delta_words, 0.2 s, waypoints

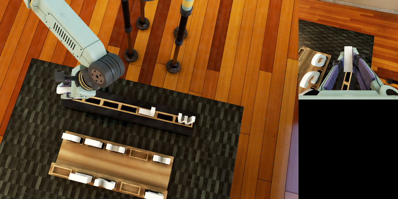R -260 837 229, -64 77 -2, -3 0 100, 17. Base. Camera 1745, 1 97 24, 100 -1 0

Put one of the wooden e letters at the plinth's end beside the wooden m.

R left 9 down 14 away 11 cw 9 close 17 B500500500
